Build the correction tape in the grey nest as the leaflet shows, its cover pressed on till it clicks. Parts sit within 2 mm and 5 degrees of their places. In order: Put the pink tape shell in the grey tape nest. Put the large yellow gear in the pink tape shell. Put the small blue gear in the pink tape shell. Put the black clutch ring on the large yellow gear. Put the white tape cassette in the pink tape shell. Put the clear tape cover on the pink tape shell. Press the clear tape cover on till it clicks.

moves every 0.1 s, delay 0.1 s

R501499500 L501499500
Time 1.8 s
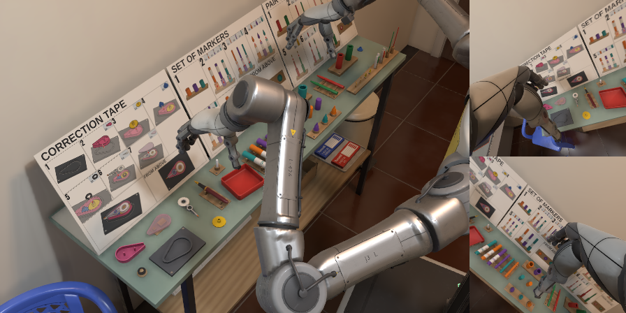C546 R550701550500600500412500547104t509490633i525612635m507613635r489613631e624674604 L488700452500600500588500453103t509510633i525388635m507387635r489387631e526701369

B501504498
B505513494
B511524488
B516536482
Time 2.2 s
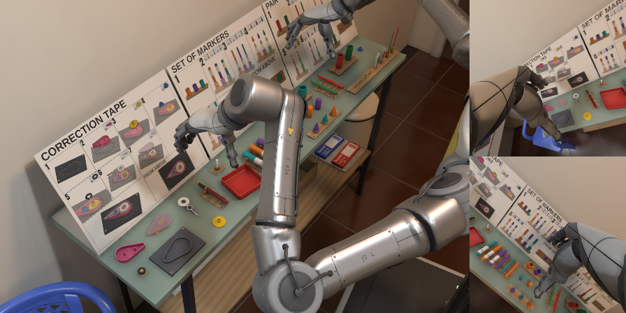C546 R549701549500600500412500548104t509490633i525612635m507613635r489613631e623674603 L486699452500600500588500452103t509510633i525388635m507387635r489387631e523702369

B520546477
B523552473
L501499498 B525555472
B525557471
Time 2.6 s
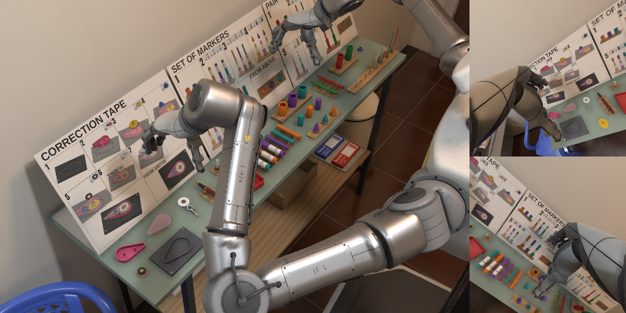C546 R537701543500600500416500555104t509490633i525612635m507613635r489613631e616674593 L467700450500600500584500446103t509510633i525388635m507387635r489387631e501702365

B524555472
B522550475
B519542479
B514533483
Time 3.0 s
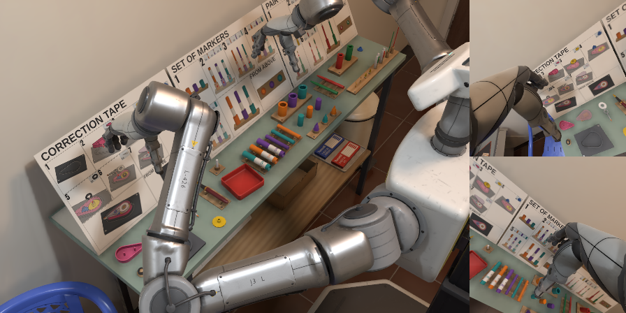C546 R524701537501600500421500561104t509490633i525612635m507613635r489613631e607674580 L447700450501600500579499439103t509510633i525388635m507387635r489387631e473701363

B509521489
B504509496
hold
hold
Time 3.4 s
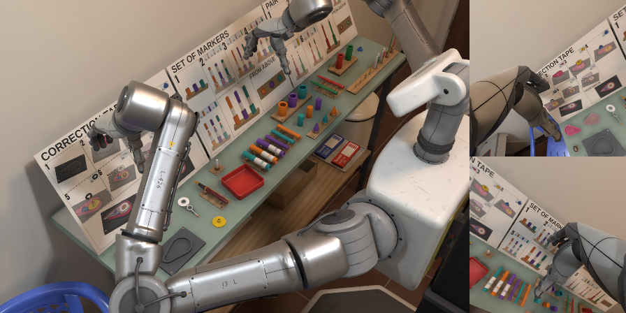C546 R520701535501600500422500563104t509490633i525612635m507613635r489613631e603674575 L440700451501600500578499437103t509510633i525388635m507387635r489387631e462701363

hold
hold
R500500499
hold
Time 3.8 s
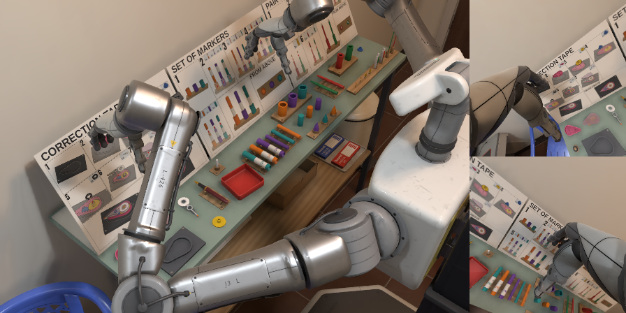C546 R520701535500600500422500563104t509490633i525612635m507613635r489613631e603674575 L441700451500600500578500437103t509510633i525388635m507387635r489387631e462701363

hold
hold
Li499500500m500507500r500502500
Li496500500m499528494r499521500
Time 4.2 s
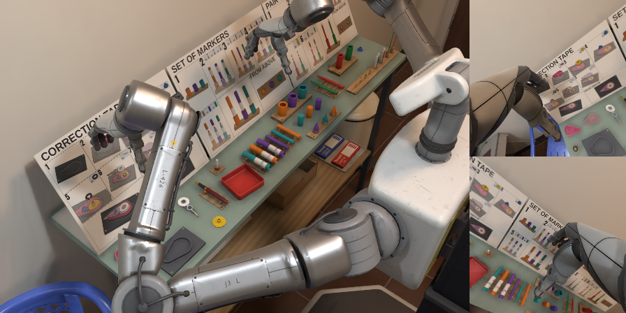C546 R520701535500600500422500563104t509490633i525612635m507613635r489613631e603674575 L441700451500600500578500437103t509510633i525388635m507388635r489387631e462701363

Li493500500m499554474r499555485
Li493500500m500555451r500563458
Lm501534457r501545444
Lm501512472r502516457
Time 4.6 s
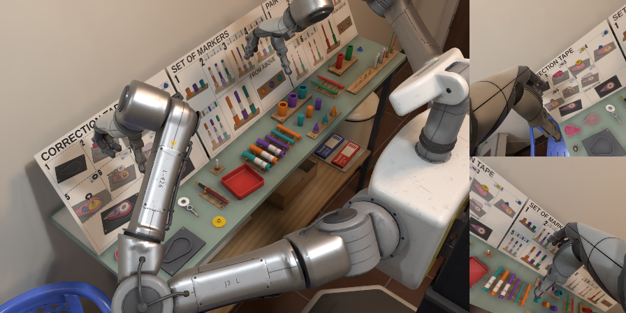C546 R520701535500600500422500563104t509490633i525612635m507613635r489613631e603674575 L441700451500600500578500437075t509510633i518388635m506448599r488450604e462701363

Lm501502490
Lm500501495r501500494
hold
hold
L500505498500501500500t501496501i500507502r500500499e502498494
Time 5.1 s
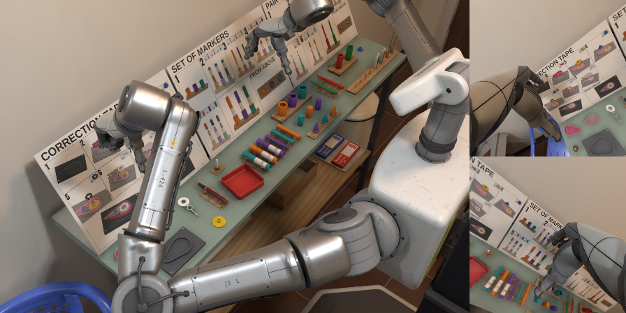C546 R520701535500600500422500563104t509490633i525612635m507613635r489613631e603674575 L441700451500600500578500437073t509510633i517388634m507453581r490457572e462701363

L499514497500502500500t501492501i499511502e506495482
L497525494500504501500t502490501i500513501
L494535491501507501500t502489500i500511500
L492547489501509500500t502491499i500509499e512532477
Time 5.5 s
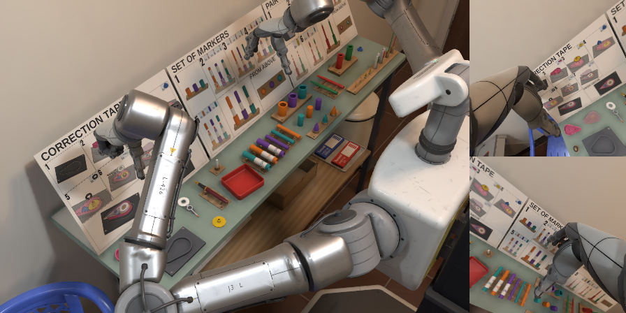C546 R520702535500600500422500563104t509490633i525612635m507613635r489613631e603674575 L440706450500600499575500434060t510502634i516399636m506453580r490457571e464701356

L491557488501509500500t502491500i500509500e514540479
L490562487501510501500t502491500i500510500
L490563486501511501500t501495500i500505500
L491558487501510501500t501496500i500504500
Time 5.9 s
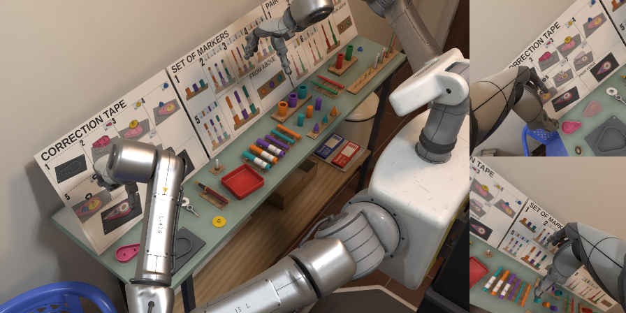C546 R520702535500600500422500563104t509490633i525612635m507613635r489613631e603674575 L435730445500600501565501424042t512491634i516411636m506453580r490457571e471716346

L492552489500508501500t501497500
L494543491500507501500
L496534493501506501500t501497500
L498524496t500499500i500504500m500500499
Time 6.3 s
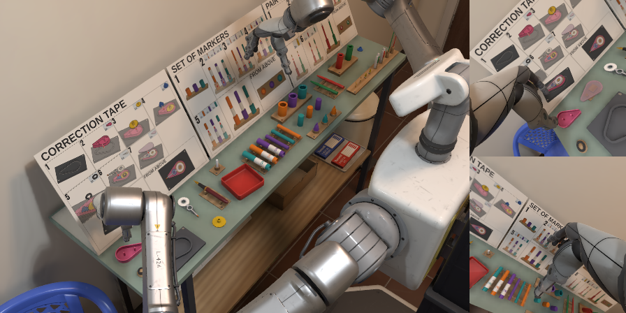C546 R520701535500600500422500563104t509490633i525612635m507613635r489613631e603674575 L431753440499600502554502416036t513486634i516415636m506453580r490457571e478726339

L500515498t500492500i501511499m500500497r500500498
L501506500t500500501i500499500m501500500r499500500
L501501500t500501500m500500501
Lt499503500r500500501
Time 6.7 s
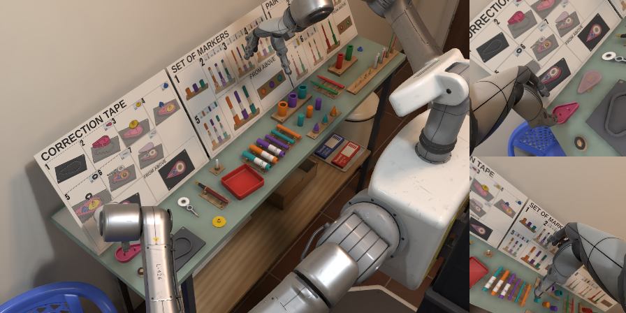C546 R520701535500600500422500563104t509490633i525612635m507613635r489613631e603674575 L430761439499600503552503415028t513481634i517421635m507453579r489457570e480730337

hold
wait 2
L502498500
L502497500
hold
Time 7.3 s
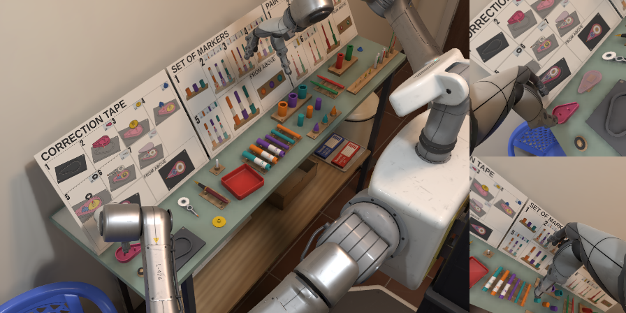C546 R520701535500600500422500563104t509490633i525612635m507613635r489613631e603674575 L430761439499600503552503415034t513484634i516415636m507453580r489457571e480730337

hold
hold
L502504498500501500500
L502510495
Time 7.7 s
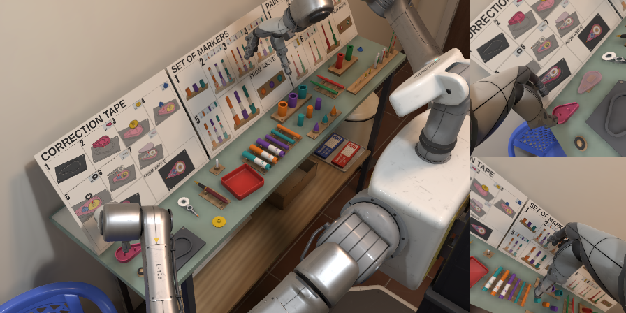C546 R520701535500600500422500563104t509490633i525612635m507613635r489613631e603674575 L430761438499600503552503415034t513484634i516415636m507453580r489457571e480730337

L501514494
L501514495
L502514496
L502513497499501500500
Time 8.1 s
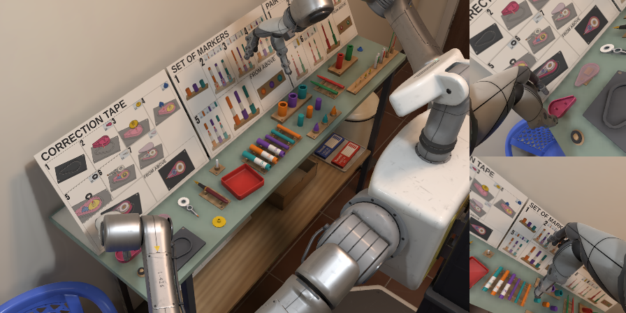C546 R520701535500600500422500563104t509490633i525612635m507613635r489613631e603674575 L431767436499600502552503414034t513484634i516415636m507453580r489457571e482732335

L501511498
L501509500
L502507500
L502504500
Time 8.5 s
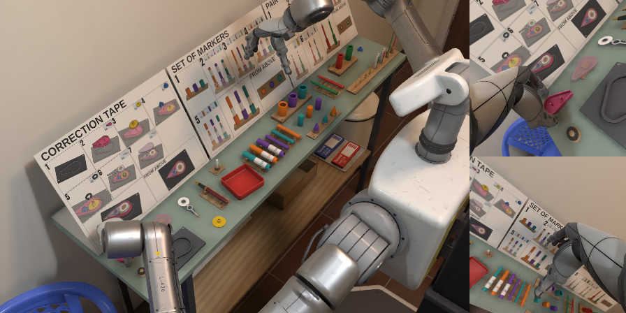C546 R520701535500600500422500563104t509490633i525612635m507613635r489613631e603674575 L431772436499600502551502414034t513484634i516415636m507453580r489457571e484734335

L501501500
hold
hold
L501500500
L501501500t500499500
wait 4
L501500500t501497500i500504500
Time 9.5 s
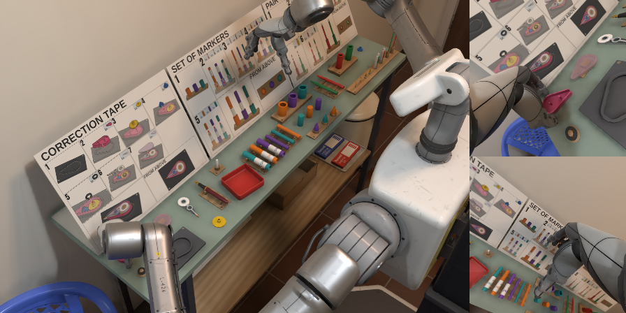C546 R520701535500600500422500563104t509490633i525612635m507613635r489613631e603674575 L431773436499600501551502414034t513485634i516415636m507453580r489457571e484735335

L501499500t501496500i500505500
Li500505500
Lt501496500i500506500
L502499499i500505500
Lt501496500i500506500
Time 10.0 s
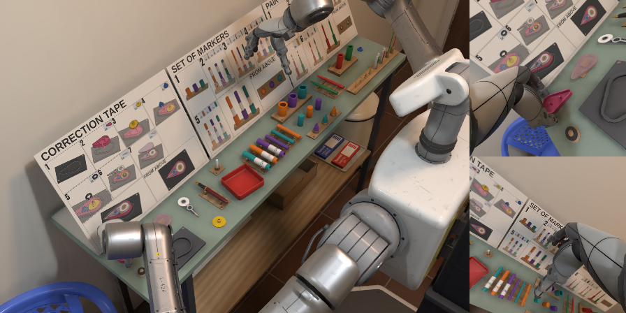C546 R520702535500600500422500563104t509490633i525612635m507613635r489613631e603674575 L431773436499600501551502414029t513482634i517420636m507453580r489457571e484735335

Lt501496500i500506500
Lt500498499i500504499
Lt500494499i500506498m500500497r500500497
Lt500494499
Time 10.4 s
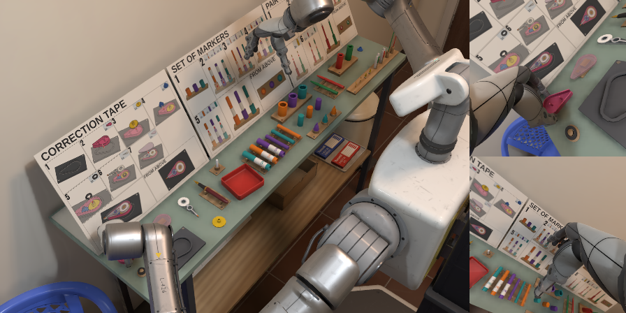C546 R520701535500600500422500563104t509490633i525612635m507613635r489613631e603674575 L431773435499600502551502414026t513481634i517424636m507453580r489457571e484735335

Lt500492499i500506499m500500496r500500497
Lt501492499m500500497r500500497
Lt501493499m500500497r500500497
Lt500493499m500500497
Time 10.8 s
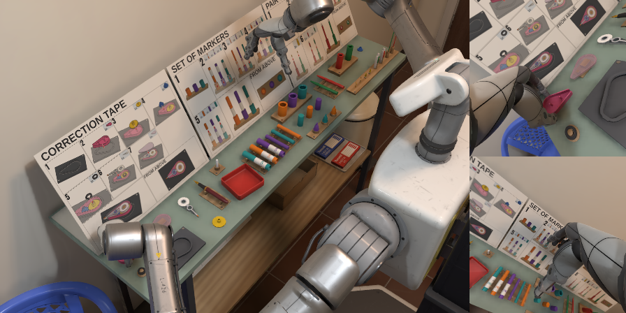C546 R520701535500600500422500563104t509490633i525612635m507613635r489613631e603674575 L431773435499600502551502414025t514480634i516424635m507453575r489457567e484735335

Lt500493500i501507499m500500497r500499498
hold
L501497501t500494500m500499498
L501493500t500494499r500499499
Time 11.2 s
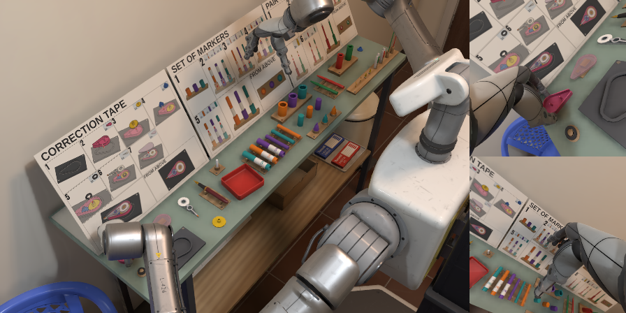C546 R520701535500600500422500563104t509490633i525612635m507613635r489613631e603674575 L431773435499600502551502414025t514480634i516424636m507453572r489456564e484735335

L502487500500501500500
L505485500500508500500t500493499
L508487501500516501500t500493499
L512491502500525501500t500493499e495487500
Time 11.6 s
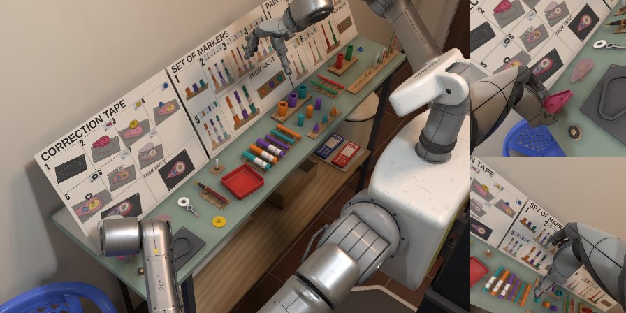C546 R520701535500600500422500563104t509490633i525612635m507613635r489613631e603674575 L432769436499600502544502410025t514480634i516424636m507452571r489455564e483732334

L515494502500532500500t500493499e493489504
L516496502500536500500t500493499e491493509
L517497502500539500500t500493499
L518497503500540500500t500493499
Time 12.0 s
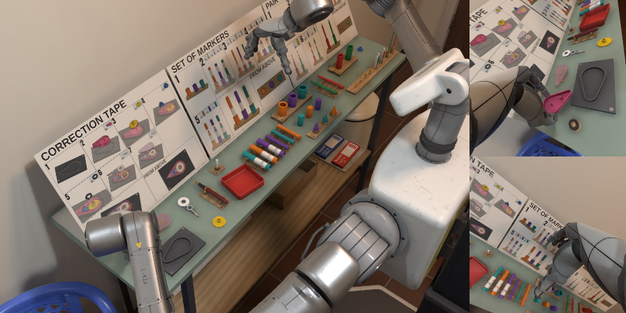C546 R520701535500600500422500563104t509490633i525612635m507613635r489613631e603674575 L438767436498600502497502400025t514480634i516424636m507452571r489455564e481727335

L519497503500540500500t500493499
L519498503500540500500t500493499
L518498502500540500500t500493499
L518498502500540500500t500493499
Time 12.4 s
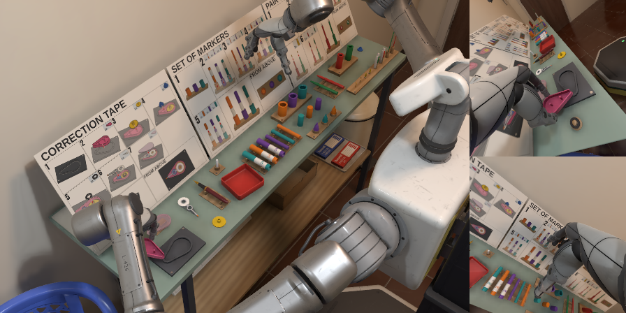C546 R520701535500600500422500563104t509490633i525612635m507613635r489613631e603674575 L445766438498600503441502419025t514480634i516424636m507452571r489455564e475727343

L518498503500540500500t500493499
L519498503500540500500t500493499
L519498503500540500500t499493499e485491529
L518498503500540500500t499493499e482474527
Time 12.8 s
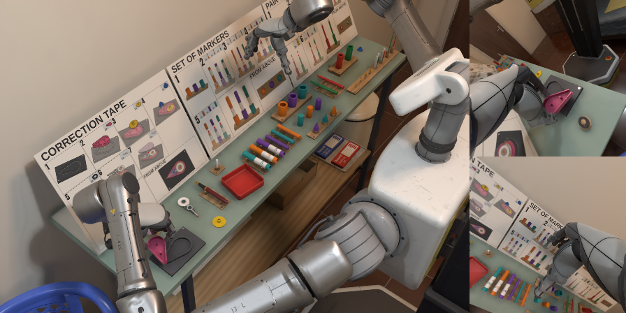C546 R520702535500600500422500563104t509490633i525612635m507613635r489613631e603674575 L453766439500600505406502466025t514480634i516424636m507452571r489455564e470729355

L518498503500540500500t499493499e482466526
L518498502500539500500t499493499e484465527
L517498502500537499500t499493499e487468526
L515498502500533499500t499493499e490474524
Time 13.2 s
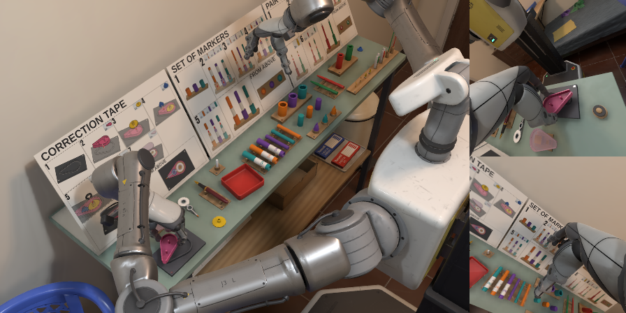C546 R520701535500600500422500563104t509490633i525612635m507613635r489613631e603674575 L460766440503600505403502525025t514480634i516424636m507452571r489455564e463716365

L513499502500529500500t499493499e492479523
L511499501500523500500t499493499e495485518
L509499501500518500500t499493499e496488515
L506502501500512500500t499493499e497491513
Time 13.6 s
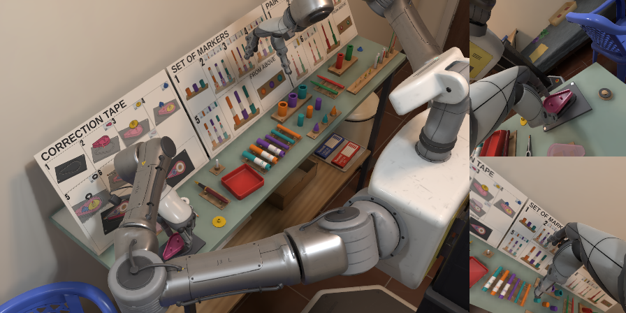C546 R520701536500600500422500563104t509490633i525612635m507613635r489613631e603674575 L465766441505600504420502561025t514480634i516424636m507452571r489455564e459706373

L504504500500506500500t499493499e499497507
L502502500t499493499e499499504
L502501500500501500500t499493499
Lt499493499
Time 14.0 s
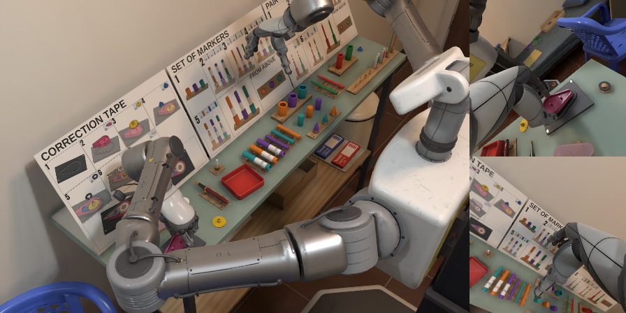C546 R521702535500600500422500563104t509490633i525612635m507613635r489613631e603673575 L467768441506600503426502567025t514480634i516424636m507452571r489455564e459703376

Lt499493499
Lt499493499
Lt499493499
L501500499t499493499
Lt499493499
